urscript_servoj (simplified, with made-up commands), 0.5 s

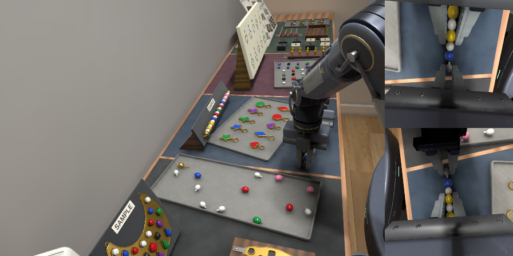R joints 38 36 58 125 -27 35 -56, 350 -48 857, -3 57 -82, 100 5 0, 15. L joints -31 31 6 114 -26 50 -33, 347 18 856, 0 0 -100, -100 -2 0, 12. Torso joints 427. Base. Camera 205 719 1440, 49 -69 -53, -85 -50 -14
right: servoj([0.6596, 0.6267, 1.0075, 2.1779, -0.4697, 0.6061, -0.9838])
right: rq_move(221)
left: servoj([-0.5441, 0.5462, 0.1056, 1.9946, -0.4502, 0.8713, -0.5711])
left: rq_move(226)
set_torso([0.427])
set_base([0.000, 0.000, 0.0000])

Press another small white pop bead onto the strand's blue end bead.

right: servoj([0.6572, 0.6269, 1.0047, 2.1781, -0.4718, 0.6048, -0.9821])
right: rq_move(255)
left: servoj([-0.5495, 0.5594, 0.1058, 1.9823, -0.4508, 0.8712, -0.5632])
left: rq_move(255)
set_base([0.000, 0.000, -0.0002])
